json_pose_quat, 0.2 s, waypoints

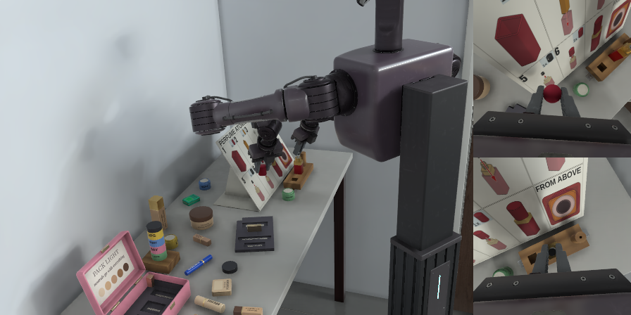R 594 -76 121, 41 12 -90, 27 -96 0, 13. L 489 157 160, 45 -8 -89, -17 -99 0, 29. Base. Camera -933 1017 971, 80 -43 -42, -50 -86 -9
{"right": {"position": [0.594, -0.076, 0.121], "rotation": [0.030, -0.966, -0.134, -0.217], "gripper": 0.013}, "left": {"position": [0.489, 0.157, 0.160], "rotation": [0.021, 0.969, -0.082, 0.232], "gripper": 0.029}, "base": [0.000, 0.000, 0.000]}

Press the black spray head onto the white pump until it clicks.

{"right": {"position": [0.594, -0.077, 0.113], "rotation": [0.030, -0.966, -0.134, -0.219], "gripper": 0.000}, "left": {"position": [0.489, 0.156, 0.160], "gripper": 0.001}}
